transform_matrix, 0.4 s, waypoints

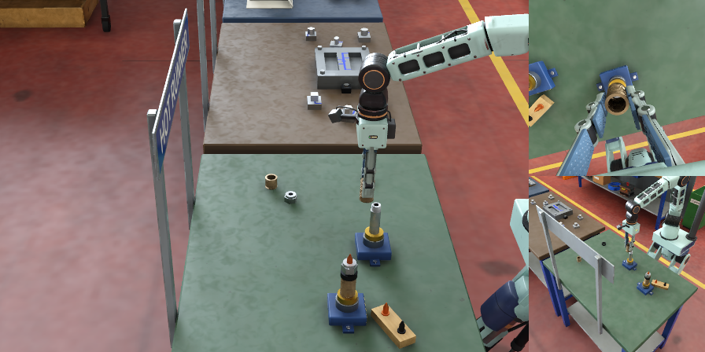R 469 -25 190, -1 0 -100, -2 -100 0, 32. Base. Camera 665 1460 1179, 2 -84 -55, -100 -2 -1
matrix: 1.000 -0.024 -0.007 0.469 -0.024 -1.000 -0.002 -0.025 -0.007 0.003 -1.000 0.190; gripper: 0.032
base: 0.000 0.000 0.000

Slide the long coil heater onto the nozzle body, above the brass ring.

matrix: 1.000 -0.023 -0.016 0.448 -0.024 -1.000 -0.010 -0.021 -0.016 0.011 -1.000 0.184; gripper: 0.000
